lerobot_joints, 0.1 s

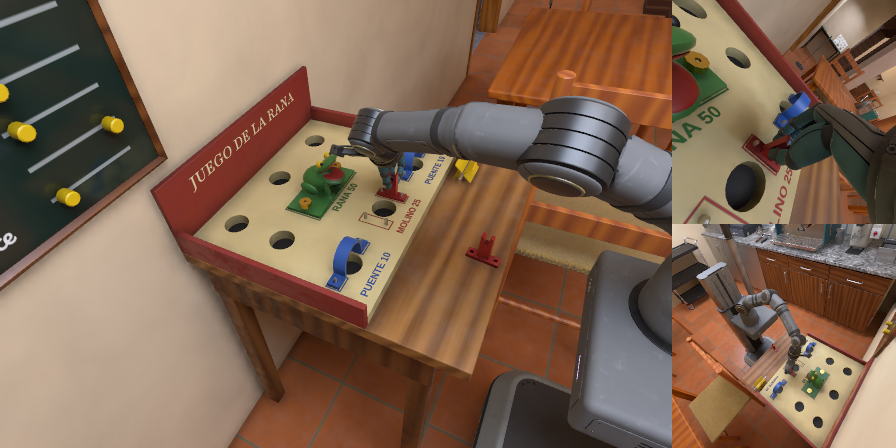R joints -23 58 -45 72 -1 57 88, 569 -142 64, -1 -1 -100, -3 -100 1, 7, tips 13 28 104, 18 48 105, 4 48 105. Torso joints 477. Base. Camera 315 493 623, 38 -60 -70, -88 -47 -8
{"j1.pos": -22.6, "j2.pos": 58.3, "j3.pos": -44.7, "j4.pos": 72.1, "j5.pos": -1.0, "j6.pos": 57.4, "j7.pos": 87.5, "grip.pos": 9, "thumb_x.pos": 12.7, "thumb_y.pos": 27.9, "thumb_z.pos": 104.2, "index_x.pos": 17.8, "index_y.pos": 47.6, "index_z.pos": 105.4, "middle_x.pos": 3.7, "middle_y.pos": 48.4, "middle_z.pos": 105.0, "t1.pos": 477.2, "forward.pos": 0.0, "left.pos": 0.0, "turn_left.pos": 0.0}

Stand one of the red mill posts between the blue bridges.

{"j1.pos": -22.4, "j2.pos": 58.3, "j3.pos": -44.7, "j4.pos": 71.8, "j5.pos": -1.0, "j6.pos": 57.6, "j7.pos": 87.4, "grip.pos": 10, "thumb_x.pos": 12.7, "thumb_y.pos": 26.9, "thumb_z.pos": 104.2, "index_x.pos": 17.8, "index_y.pos": 48.6, "index_z.pos": 105.4, "middle_x.pos": 3.7, "middle_y.pos": 49.4, "middle_z.pos": 105.0, "t1.pos": 477.1, "forward.pos": -0.2, "left.pos": 0.0, "turn_left.pos": 0.0}
